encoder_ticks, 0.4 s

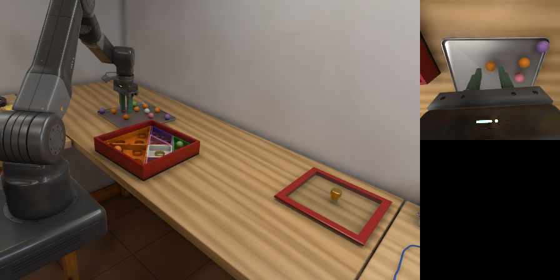R joints -44 54 65 1 61 40, 542 378 54, -1 1 -100, -6 100 1, 38. Torso joints 485. Base. Camera -121 -704 538, 67 59 -44, 69 -72 9
1548,2661,2792,2055,2738,2505,38,485,0,0,2048

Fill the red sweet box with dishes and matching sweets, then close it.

1546,2676,2795,2050,2718,2504,38,485,0,0,2048
